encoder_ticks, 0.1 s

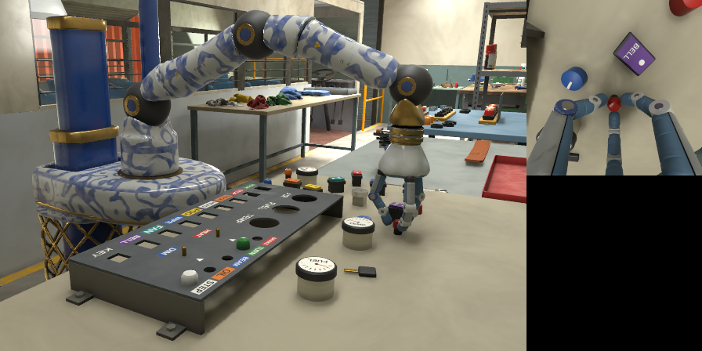R joints 0 57 1 56 -2 67 1, 674 4 28, 0 -1 -100, 100 1 0, 24, tips 0 -20 147, 18 10 147, -18 10 147. Torso joints 495. Base. Camera 847 -855 322, -46 85 -24, 88 48 1
2049,2692,2064,2685,2027,2815,2059,24,0,-20,147,18,10,147,-18,10,147,495,0,0,2048

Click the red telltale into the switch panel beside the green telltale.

2049,2692,2064,2688,2027,2811,2059,4,0,-15,147,13,7,147,-13,7,147,495,0,0,2048
